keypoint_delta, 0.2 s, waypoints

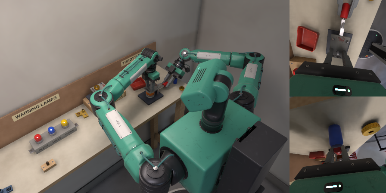R 105 1013 1163, -56 68 -46, 64 0 -77, 23. L 9 961 1084, 0 100 1, 64 0 -77, 30. Base. Camera 1041, -1 69 72, 100 2 0

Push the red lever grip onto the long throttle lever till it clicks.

R496500498514500482486500517 L500511500501500501501500501 B500500500
